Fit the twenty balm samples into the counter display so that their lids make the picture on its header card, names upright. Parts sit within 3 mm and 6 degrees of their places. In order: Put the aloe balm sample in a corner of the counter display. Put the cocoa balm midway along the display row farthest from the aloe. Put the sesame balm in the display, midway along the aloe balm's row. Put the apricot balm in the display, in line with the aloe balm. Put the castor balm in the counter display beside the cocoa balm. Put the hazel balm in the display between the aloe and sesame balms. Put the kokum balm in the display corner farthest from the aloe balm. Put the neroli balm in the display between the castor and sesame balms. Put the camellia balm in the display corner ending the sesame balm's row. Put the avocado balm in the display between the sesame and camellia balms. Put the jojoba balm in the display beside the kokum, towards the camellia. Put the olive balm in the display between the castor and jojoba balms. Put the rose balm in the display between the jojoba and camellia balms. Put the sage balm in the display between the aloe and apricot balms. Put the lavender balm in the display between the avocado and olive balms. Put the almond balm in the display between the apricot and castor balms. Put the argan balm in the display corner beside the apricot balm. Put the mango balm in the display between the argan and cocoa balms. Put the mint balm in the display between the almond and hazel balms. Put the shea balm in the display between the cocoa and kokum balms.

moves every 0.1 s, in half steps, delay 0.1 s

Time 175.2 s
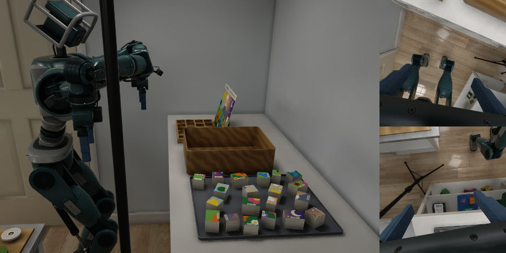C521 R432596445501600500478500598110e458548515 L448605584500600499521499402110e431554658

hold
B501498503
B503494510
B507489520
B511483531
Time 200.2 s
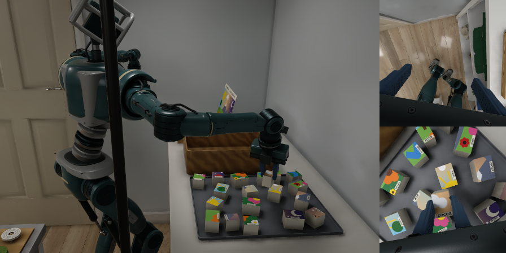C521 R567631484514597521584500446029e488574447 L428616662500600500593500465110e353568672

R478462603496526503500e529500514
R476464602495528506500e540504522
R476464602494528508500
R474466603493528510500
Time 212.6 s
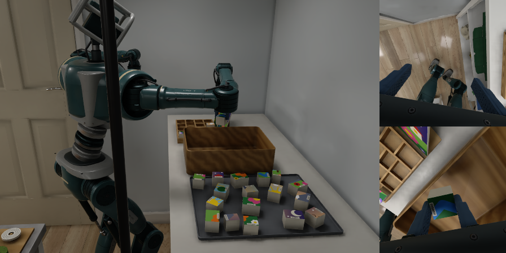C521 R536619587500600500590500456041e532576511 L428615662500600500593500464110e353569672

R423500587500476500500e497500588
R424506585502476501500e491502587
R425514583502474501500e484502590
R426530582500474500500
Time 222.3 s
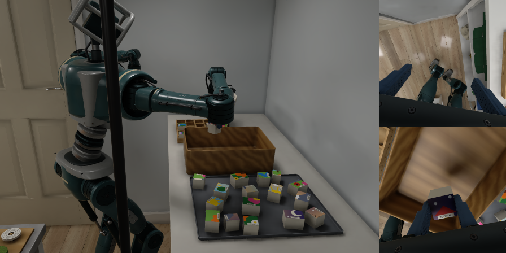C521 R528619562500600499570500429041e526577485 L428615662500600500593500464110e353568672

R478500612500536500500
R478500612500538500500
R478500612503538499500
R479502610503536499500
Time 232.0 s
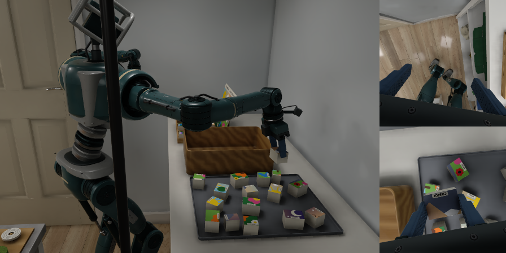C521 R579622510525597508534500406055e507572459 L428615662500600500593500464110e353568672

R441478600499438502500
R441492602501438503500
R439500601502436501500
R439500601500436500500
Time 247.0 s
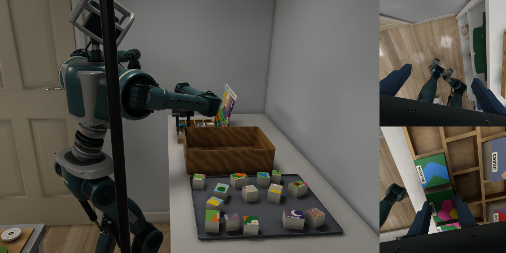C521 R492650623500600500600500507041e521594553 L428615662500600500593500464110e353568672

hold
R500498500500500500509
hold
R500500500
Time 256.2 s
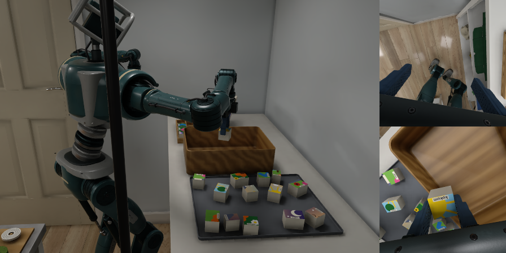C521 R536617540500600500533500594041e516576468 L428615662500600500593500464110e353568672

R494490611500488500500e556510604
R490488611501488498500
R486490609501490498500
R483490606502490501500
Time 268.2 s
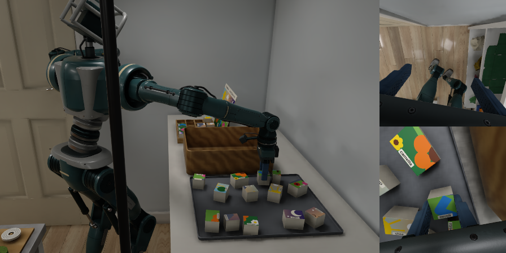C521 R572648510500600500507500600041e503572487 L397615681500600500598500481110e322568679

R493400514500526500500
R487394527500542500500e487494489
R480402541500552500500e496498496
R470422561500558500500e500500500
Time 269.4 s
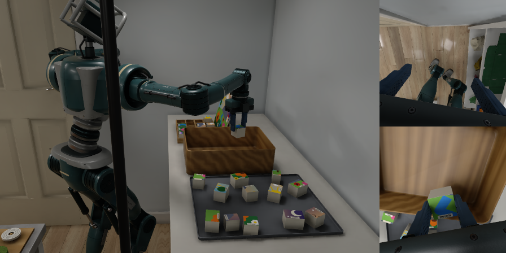C521 R550619552500600500591500540041e506571490 L397615681500600500598500481110e322568679

R449500600500560500500
R448500601502560501500
R448500601502562501500
R449502600502562501500
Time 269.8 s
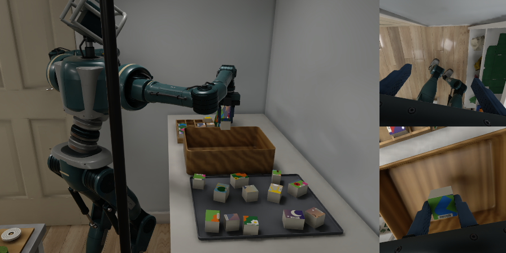C521 R539619573500600500600500498041e514574501 L397615681500600500598500481110e322568679

R449500600501560498500
R449500600500560500500
R448500601502560501500e531512596
R449506600502560501500
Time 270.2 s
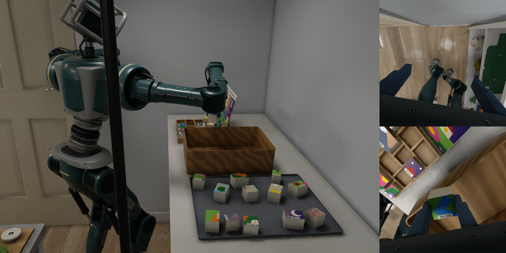C521 R526619597500600499587500451041e524579523 L397616681500600500598500481110e322568679

R449514598500560500500
R450530596500560500500
R452542592503560499500
R453546591503560499500
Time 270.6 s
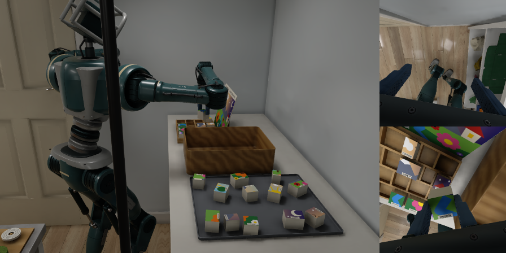C521 R516625617500600500559500419041e526583544 L397615681500600500598500481110e322568679

R454546589500560500500
R455546587500558500500
R457542582502554501500
R466534564502542501500
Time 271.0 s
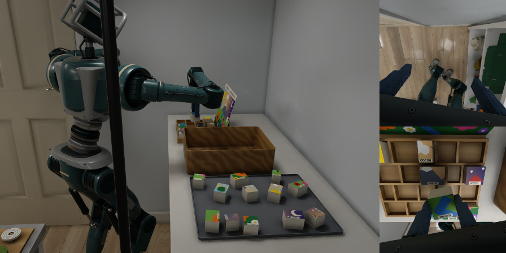C521 R506634636500600499521499402041e523588563 L397615681500600500598500481110e322568679

R476524544502530501500
R488512523501516498500
hold
hold
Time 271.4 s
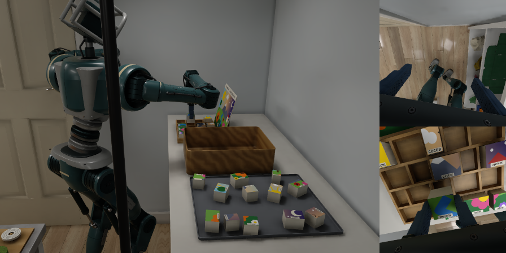C521 R503638642500600500507500400041e521590569 L397615681500600500598500481110e322568679

hold
hold
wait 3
R505504498
R509512500
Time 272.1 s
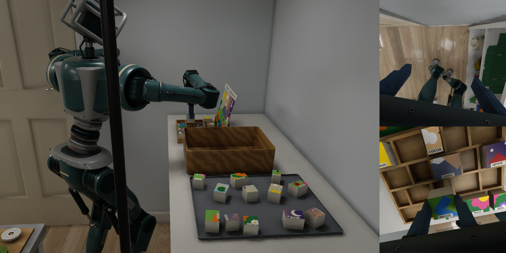C521 R503638642500600500507500400041e521590569 L397615681500600500598500481110e322568679

R507530499e501506494
R502542501e499510497
R500538500
R500528500
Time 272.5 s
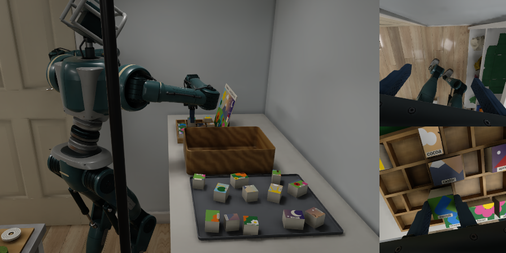C521 R504644642500600500507500400041e521592568 L397616681500600500598500481110e322568679

R498524499
R498526499
R500520500
R502512501
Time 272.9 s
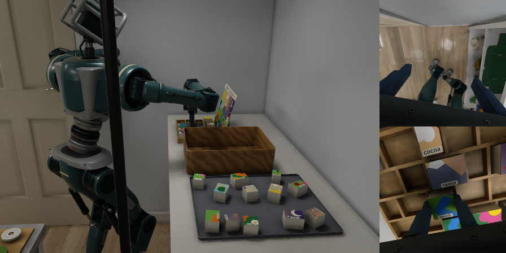C521 R504650641500600500507500400041e520594568 L397615681500600500598500481110e322568679

R500506500
hold
hold
R500500500500500500509
hold
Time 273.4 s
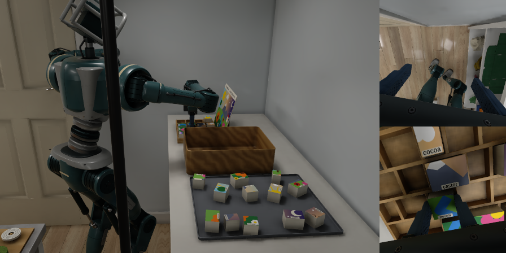C521 R504650642500600500507500400041e520595568 L397615681500600500598500481110e322568679

hold
hold
R500500500
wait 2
R501476498
R503450490500498500500
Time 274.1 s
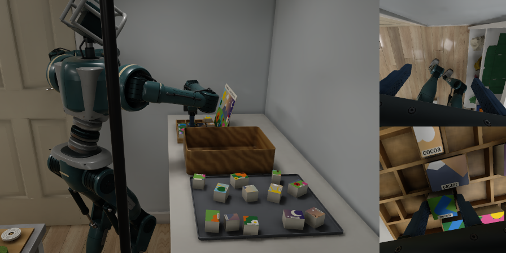C521 R504651642500600500507500400050e520595568 L397615681500600500598500481110e322568679

R512434466500486500500
R522434437500472500518
R528442416499464502500
R531450406499462502500
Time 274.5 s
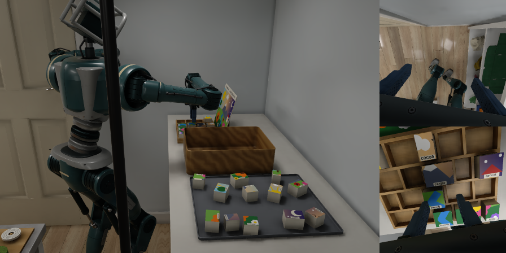C521 R507637633500600501521501402057e524588556 L397616681500600500598500481110e322568679

R532456404498462499500
R532458404498464499500
R534466401498464499500
R534474399499464502500
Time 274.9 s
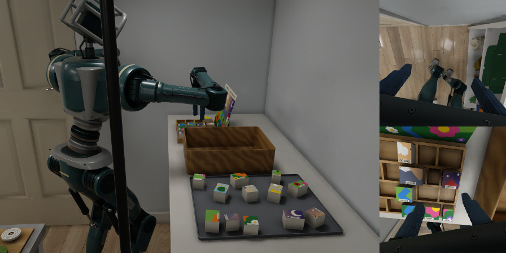C521 R514628612500600500546500411068e526583536 L397616681500600500598500481110e322568679

R534486396499462502500
R534494396500462500500
R534500394498462499500
R534500394497464501500
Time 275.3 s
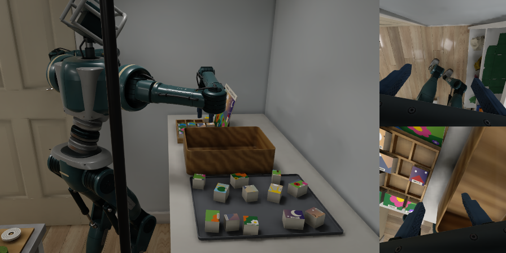C521 R520625593500600501566501425068e522580518 L397615681500600500598500481110e322568679

R535500397500464500500
R536500395500462500500
R534500394498462499500
R536498395498462499500
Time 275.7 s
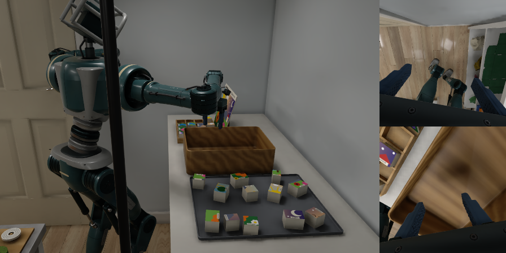C521 R528625571500600501584500445068e511574497 L397615681500600500598500481110e322568679

R536500395497462501500e439482439
R534500394499462502500
R534500394500462500500
R534500394498462499500
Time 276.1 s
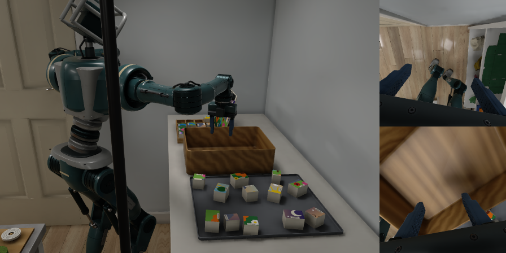C521 R536625546499600500596501473068e495568481 L397615681500600500598500481110e322568679

R535500397498462499500
R535502397500462500500e457498474
R534516401500462500500e467502481
R530536408498464499500e475500488
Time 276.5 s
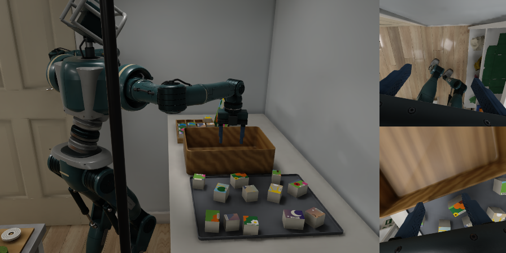C521 R543625527500600500600500496068e487566476 L397615681500600500598500481110e322568679

R523560427498464499500e489502495
R517574448498466499500e497512496
R512566466500472500500
R509550478500480500500
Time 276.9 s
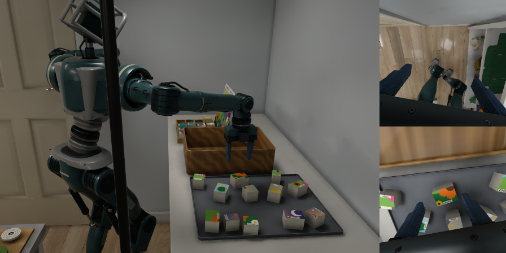C521 R548636511500600500598500522068e484567474 L397615681500600500598500481110e322568679

R504526488
hold
hold
hold
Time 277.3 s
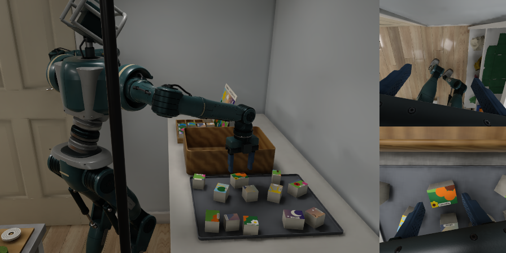C521 R549643508500600500595500530068e484568474 L397615681500600500598500481110e322568679

R500516500
R500532500500502500500
R499540502
R499536502500500500495
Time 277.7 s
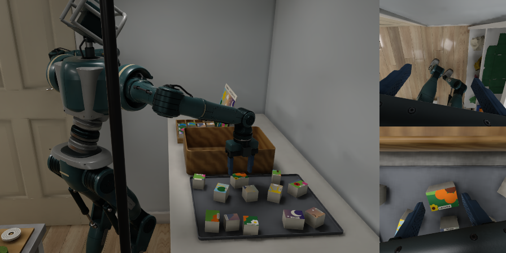C521 R549648508500600500596500529068e485568475 L397615681500600500598500481110e322568679

R500528500500500500500
R500516500
R500506500
hold
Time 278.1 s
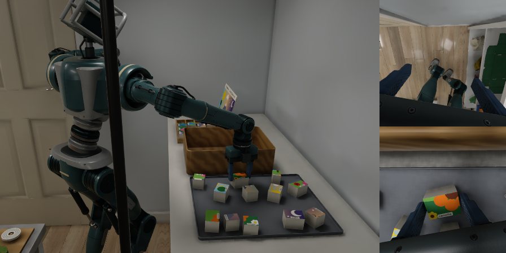C521 R549653508500600500596500529063e487569476 L397615681500600500598500481110e322568679

R500500500500500500490
hold
R500502500
hold
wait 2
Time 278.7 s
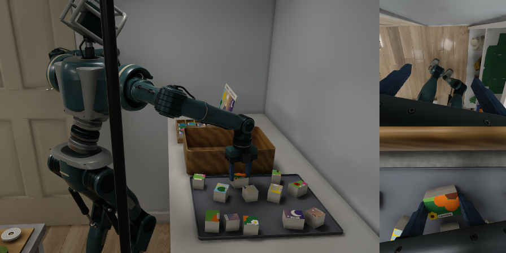C521 R549653508500600500596500529055e487569476 L397615681500600500598500481110e322568679

R500474500
R501444503e486494493
R498412508500508500500e478494489
R494396517500516500500e480494490
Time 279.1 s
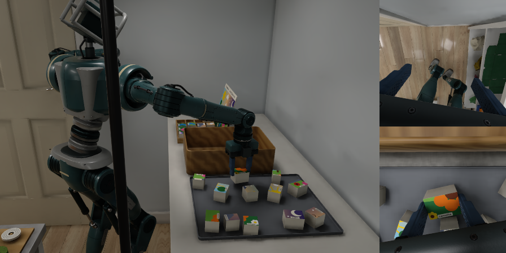C521 R549645508500600500596500529055e486568475 L397616681500600500598500481110e322568679

R488392530500524500500
R484400546500530500500
R474426570500532500500
R466454590500532500500
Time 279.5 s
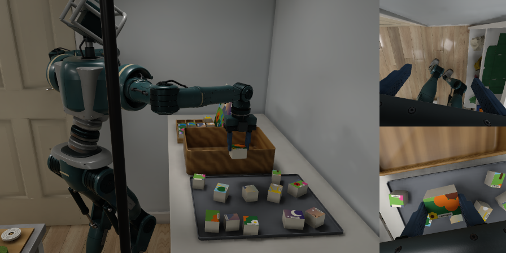C521 R546623516500600500599500511055e483566474 L397615681500600500598500481110e322568679

R460478603500534500500e535504520
R459494609500534500500e544510524
R458500611502534501500e553510533
R459502609502532501500e560514541
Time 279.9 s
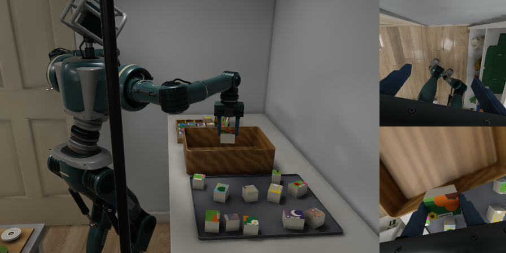C521 R538619537500600499599499487055e489566477 L397615681500600500598500481110e322568679

R458502608502532501500
R459500609500534500500
R459500609500534500500
R459502609502534501500
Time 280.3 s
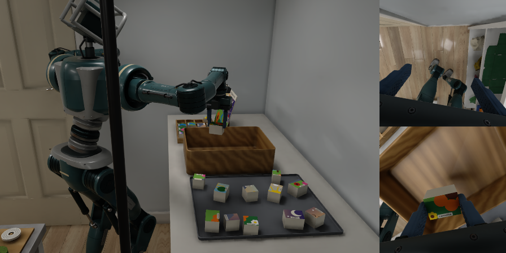C521 R529619560500600499593500464055e503569488 L397615681500600500598500481110e322568679

R459502609502534501500
R459500609502534501500
R459500609500534500500
R458500608500534500500
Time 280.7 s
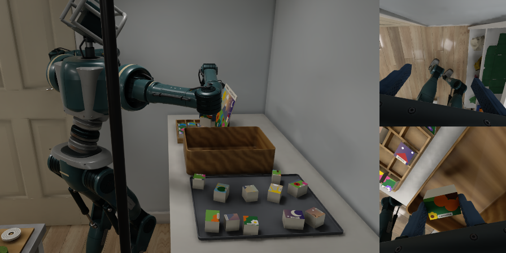C521 R519619586500600499580500440055e520578512 L397615681500600500598500481110e322568679

R458500608502534501500
R459504609503534499500e526516615
R460514608501532498500e515516619
R460522608500532500500e506518614
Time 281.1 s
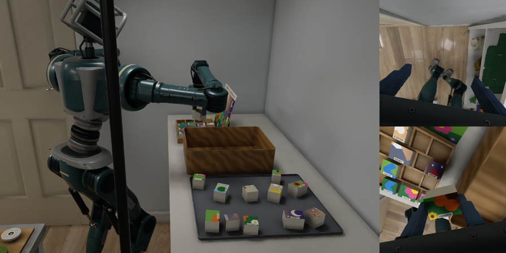C521 R511620609500600500563499423055e526583538 L397615681500600500598500481110e322568679

R459530605502532501500
R459532605502534501500
R459534605500534500500
R460534603500532500500
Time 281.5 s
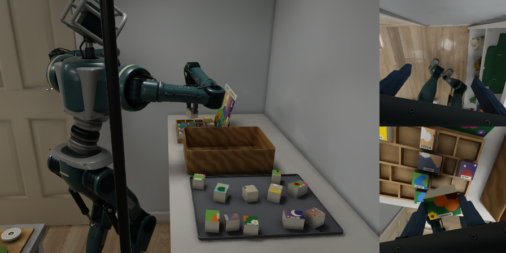C521 R503626629499600499545500411055e525586555 L397615681500600500598500481110e322568679

R460534603503532499500
R462534604503532499500
R464534600500532500500
R465530594500530500500
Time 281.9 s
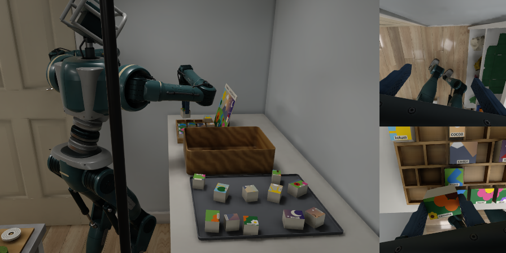C521 R494633650500600499524499403055e517590577 L397615681500600500598500481110e322568679

R472524575503524499500
R481518553503516499500
R493510528503508499500
hold
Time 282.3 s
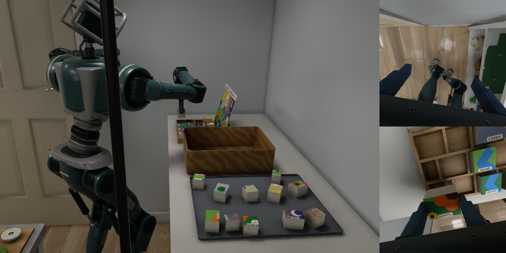C521 R489638665500600499508499400055e508591591 L397615681500600500598500481110e322568679

hold
hold
R501510498
R502520496
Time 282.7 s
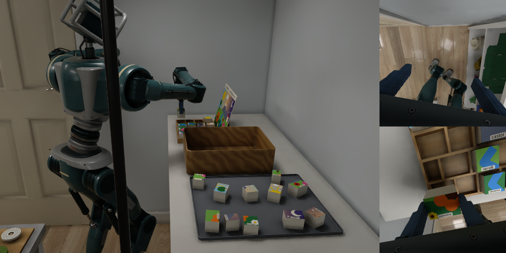C521 R489638665500600500508500400055e507591592 L397615681500600500598500481110e322568679

R503528499
R502528501500502500500
R500526500
R498524499
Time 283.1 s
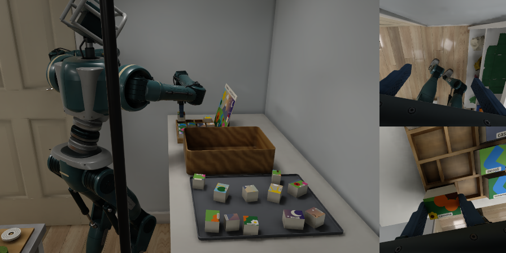C521 R489644665500600500507500400055e507593592 L397615681500600500598500481110e322568679

R498524499
R500524500
R500520500
R500512500
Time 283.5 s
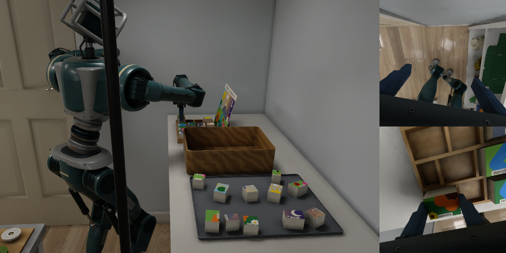C521 R489649665500600500507500400055e506596591 L397615681500600500598500481110e322568679

R500506500
hold
hold
hold
R500498500500500500509
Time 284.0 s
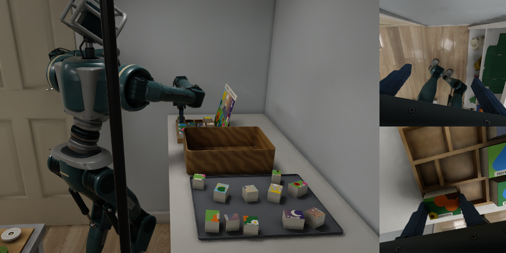C521 R489650665500600500507500400055e506596591 L397615681500600500598500481110e322568679

hold
hold
hold
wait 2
R502474496
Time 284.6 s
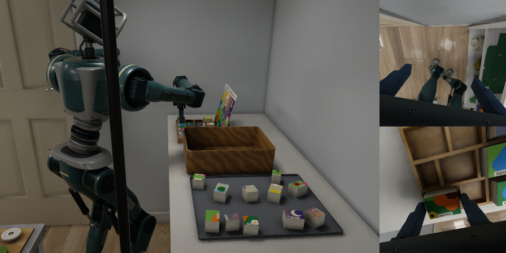C521 R489650665500600500507500400064e506596591 L397615681500600500598500481110e322568679

R505448489
R521438461
R537448429499502502490
R546460407
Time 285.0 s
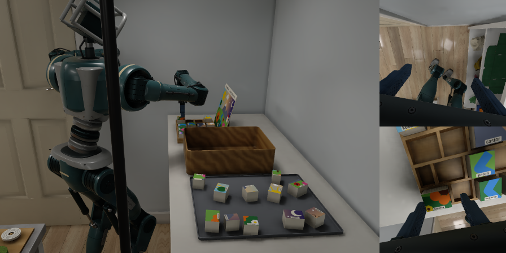C521 R492640659500600500507500400063e510593588 L397616681500600500598500481110e322568679

R545468400500502500500
R544474397
R543474394497502501500
R542474393497502501500
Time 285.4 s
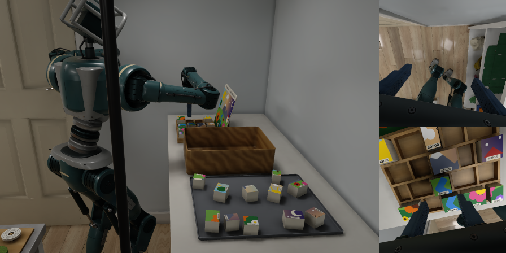C521 R502633638500600501506501400054e521591569 L397615681500600500598500481110e322568679

R540472392
R538474392500502500500
R535474393499504502500
R534480392497504501500
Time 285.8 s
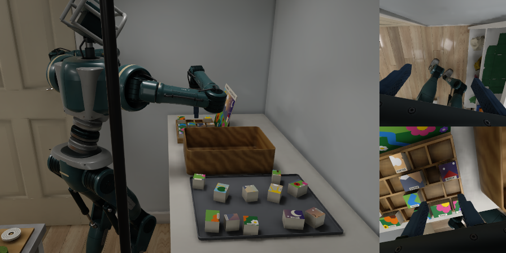C521 R510627616500600501504501400054e526587546 L397615681500600500598500481110e322568679

R533488389
R531494388
R529498387500502500500
R528500389
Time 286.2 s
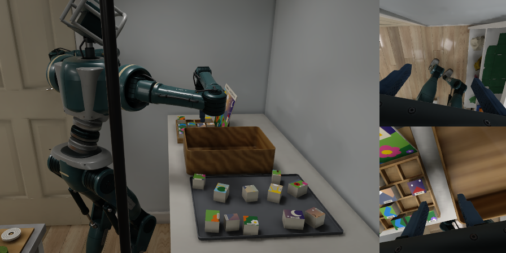C521 R517625593500600500502500400054e523582522 L397615681500600500598500481110e322568679

R526500388497502501500
R526500388497502501500
R525500387
R525500385500504500500
